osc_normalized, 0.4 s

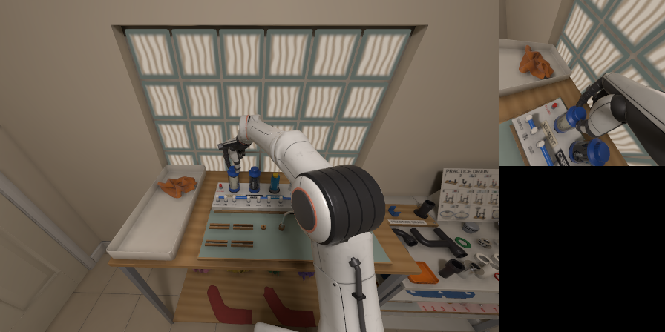R 683 382 196, 1 1 -100, 77 64 2, 14, tips 10 43 177, 30 93 179, 9 63 98, -14 59 88, -31 57 80. Base. Camera 28 175 697, 80 15 -58, 19 -98 0

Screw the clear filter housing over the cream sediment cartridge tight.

[0.000, 0.000, 0.000, 0.000, 0.000, 0.000, 0.77, 0.016, -0.073, 0.007, -0.035, 0.072, 0.008, 0.000, 0.000, 0.000, 0.000, 0.000, 0.000, 0.000, 0.000, 0.000, 0.000, 0.000, 0.000]
